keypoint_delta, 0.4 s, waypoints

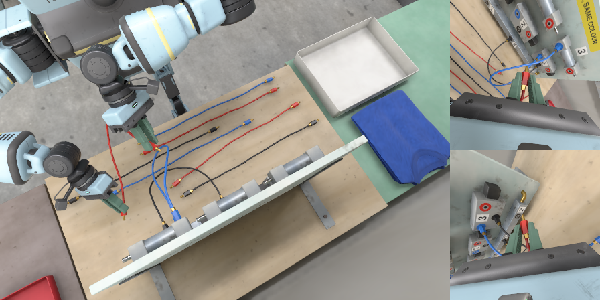R -276 815 82, 52 69 -50, -78 63 5, 15. L -167 648 225, 35 76 -55, -37 -43 -82, 15. Base. Camera 1853, 3 95 30, 100 -3 0

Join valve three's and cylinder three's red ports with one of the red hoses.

R512514468557440541593430533 L491536401432477468430470432 B500500500
